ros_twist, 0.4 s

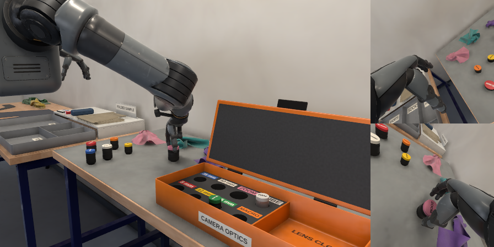R 574 -29 64, 1 0 -100, 50 86 0, 65, tips 17 6 124, 27 87 125, 6 87 125, -13 40 67. L 408 455 318, 1 1 -100, -100 1 -1, 96, tips 17 13 122, 29 -106 123, 6 -107 125, -18 -107 121. Camera -159 -885 397, 67 71 -21, 73 -68 0

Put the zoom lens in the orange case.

right_twist: {linear: {x: 0.000, y: 0.002, z: -0.021}, angular: {x: 0.00, y: 0.00, z: 0.00}}
right_gripper: {position: 0.065}
right_thumb: {thumb_x: 0.000, thumb_y: 0.000, thumb_z: 0.000}
right_index: {index_x: 0.000, index_y: 0.000, index_z: 0.000}
right_middle: {middle_x: 0.000, middle_y: 0.000, middle_z: 0.000}
right_ring: {ring_x: 0.000, ring_y: 0.000, ring_z: 0.000}
left_twist: {linear: {x: 0.000, y: 0.000, z: 0.000}, angular: {x: 0.00, y: 0.00, z: 0.00}}
left_gripper: {position: 0.096}
left_thumb: {thumb_x: 0.000, thumb_y: 0.000, thumb_z: 0.000}
left_index: {index_x: 0.000, index_y: 0.000, index_z: 0.000}
left_middle: {middle_x: 0.000, middle_y: 0.000, middle_z: 0.000}
left_ring: {ring_x: 0.000, ring_y: 0.000, ring_z: 0.000}
